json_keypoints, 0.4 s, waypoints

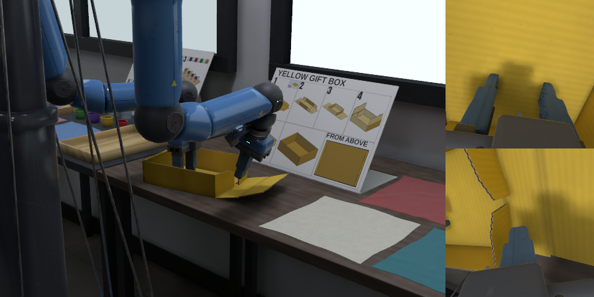R 398 -177 65, 10 38 -92, 11 -92 -37, 0. L 412 19 15, 0 0 -100, -99 -11 0, 50. Base. Camera -770 -973 553, 77 56 -29, 59 -81 1
{"right": {"points": [386.7, -222.6, 175.3, 397.1, -168.0, 68.5, 399.3, -186.5, 61.1]}, "left": {"points": [412.2, 19.2, 134.8, 377.7, 15.1, 14.8, 447.1, 22.9, 14.9]}, "base": [0.0, 0.0, 0.000]}

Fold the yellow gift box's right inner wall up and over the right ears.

{"right": {"points": [412.5, -288.4, 178.1, 419.7, -220.1, 79.1, 421.9, -238.9, 68.7]}, "left": {"points": [411.4, 19.6, 126.7, 376.2, 15.2, 6.8, 445.9, 23.1, 6.6]}, "base": [0.0, 0.1, 0.000]}
